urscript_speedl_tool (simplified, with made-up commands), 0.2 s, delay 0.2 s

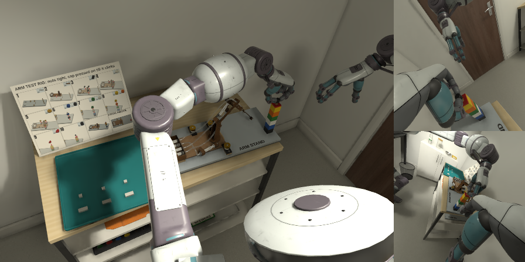R 605 793 903, -1 100 0, -100 -1 -1, 119, tips 21 -14 152, 30 130 154, 6 130 155. L 361 815 907, 6 100 2, -92 6 -39, 3, tips 24 -40 133, 27 -72 135, 9 -55 79. Base. Camera 1015, 3 75 67, 100 -4 0

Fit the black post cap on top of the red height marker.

right: speedl(in_tool([0.000, 0.000, 0.000, 0.00, 0.00, 0.00]), a=5)
right: rq_move(0)
right: set_thumb([0.000, 0.000, 0.000])
right: set_index([0.000, 0.000, 0.000])
right: set_middle([0.000, 0.000, 0.000])
left: speedl(in_tool([0.002, -0.001, 0.005, 0.00, 0.00, 0.00]), a=5)
left: rq_move(255)
left: set_thumb([0.000, 0.000, 0.000])
left: set_index([0.000, 0.000, 0.000])
left: set_middle([0.000, 0.000, 0.000])
set_base([0.000, 0.000, 0.00])
